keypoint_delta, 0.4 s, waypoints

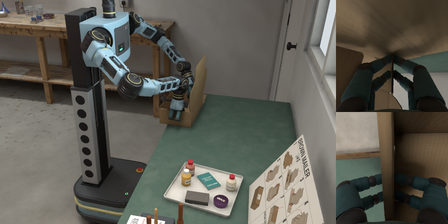R 48 835 1512, -7 100 -3, 30 5 95, 4, tips 19 -12 106, 19 9 105, -19 9 105, -19 -11 106. L 178 829 1784, 34 67 -65, 87 2 49, 0, tips 18 7 129, 19 -5 130, -19 -6 130, -19 6 131. Base. Camera 1619, 0 46 89, 100 -1 0

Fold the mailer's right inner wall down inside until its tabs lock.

R500501499500498494497500486t500508494i500488490m500488490r500515487 L500507500503500503495500499t500474482i500539467m500537469r500460466 B500500500
